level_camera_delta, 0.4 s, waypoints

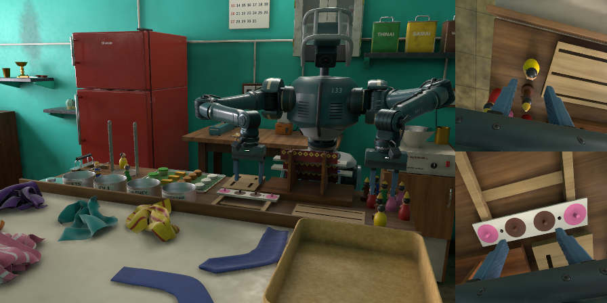R 76 397 1321, 0 100 -1, -94 0 34, 77. L 455 364 1089, 0 100 0, -94 0 35, 44. Base. Camera 475, 0 22 98, 100 -1 0

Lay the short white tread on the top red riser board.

R498540492500500500500 L500500500 B500500500
